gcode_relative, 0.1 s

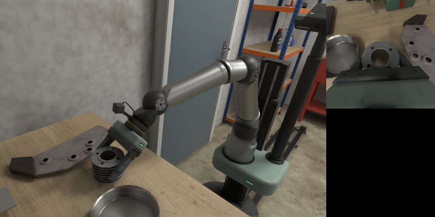R 750 -122 52, 74 -9 -66, -12 -99 0, 85. Base. Camera 998 276 471, -68 -57 -46, -67 74 8

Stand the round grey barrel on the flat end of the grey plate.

G91 G1 X-0.5 Y-2.4 Z17.4 A0.0 B0.0 C0.0 S74.9
